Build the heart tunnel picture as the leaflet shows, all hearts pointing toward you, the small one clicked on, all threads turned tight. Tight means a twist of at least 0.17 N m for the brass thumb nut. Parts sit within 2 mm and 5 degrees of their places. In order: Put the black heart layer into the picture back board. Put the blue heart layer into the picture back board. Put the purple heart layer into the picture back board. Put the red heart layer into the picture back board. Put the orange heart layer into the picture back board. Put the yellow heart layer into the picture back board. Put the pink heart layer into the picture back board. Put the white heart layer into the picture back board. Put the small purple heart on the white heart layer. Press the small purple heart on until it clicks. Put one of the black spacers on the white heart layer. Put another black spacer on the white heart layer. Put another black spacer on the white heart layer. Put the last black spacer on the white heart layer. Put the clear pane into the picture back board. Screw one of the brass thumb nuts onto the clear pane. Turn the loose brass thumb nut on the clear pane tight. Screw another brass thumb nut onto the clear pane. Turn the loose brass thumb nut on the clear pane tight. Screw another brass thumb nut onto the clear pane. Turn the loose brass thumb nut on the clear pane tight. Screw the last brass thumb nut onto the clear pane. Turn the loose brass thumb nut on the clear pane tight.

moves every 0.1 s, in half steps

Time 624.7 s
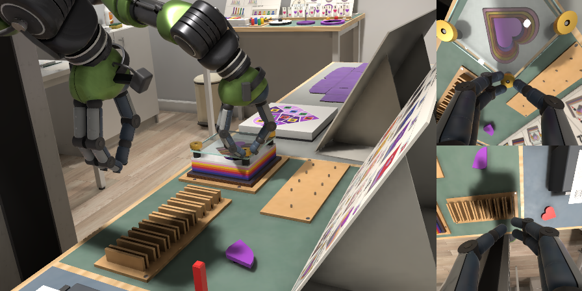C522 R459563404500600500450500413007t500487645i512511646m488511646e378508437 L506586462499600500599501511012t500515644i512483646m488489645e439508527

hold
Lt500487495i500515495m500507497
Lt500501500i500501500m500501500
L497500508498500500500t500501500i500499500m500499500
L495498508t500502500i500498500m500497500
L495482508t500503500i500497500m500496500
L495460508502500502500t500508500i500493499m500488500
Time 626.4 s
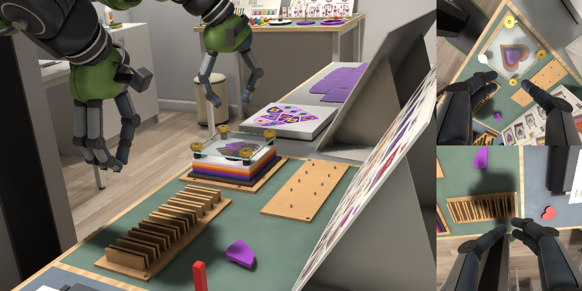C522 R459563404500600500450500413007t500487645i512511646m488511646e378508437 L501564474498600499599502510039t500529645i512472647m488472647e429507539

hold
hold
hold
hold
hold
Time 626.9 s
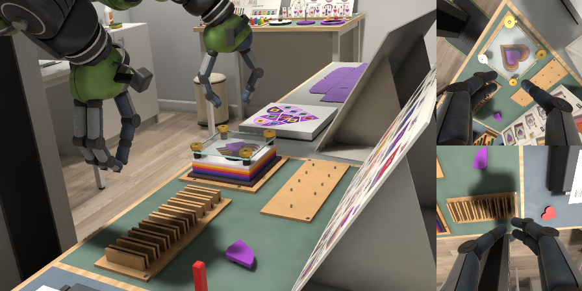C522 R459563404500600500450500413007t500487645i512511646m488511646e378508437 L501564474498600500599502510039t500529645i512472647m488472647e429507539

hold
hold
hold
hold
hold
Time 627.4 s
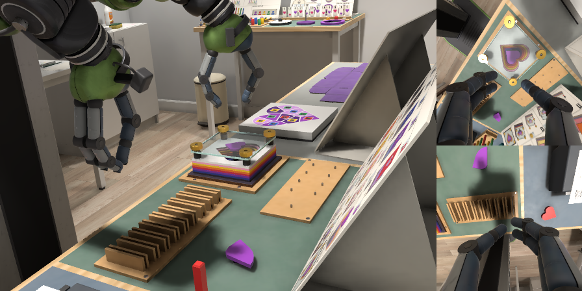C522 R459563404500600500450500413007t500487645i512511646m488511646e378508437 L501564474498600500599502510039t500529645i512472647m488472647e429507539

done
